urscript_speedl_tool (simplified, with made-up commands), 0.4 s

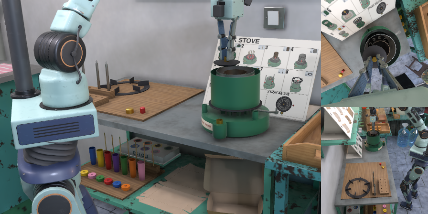R 210 289 1415, 0 100 0, 65 0 -76, 16. Base. Camera 1408, -2 31 95, 100 5 0

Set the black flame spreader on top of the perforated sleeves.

speedl(in_tool([0.023, 0.053, -0.004, 0.00, 0.00, 0.00]), a=5)
rq_move(255)
set_base([0.000, 0.000, 0.000])
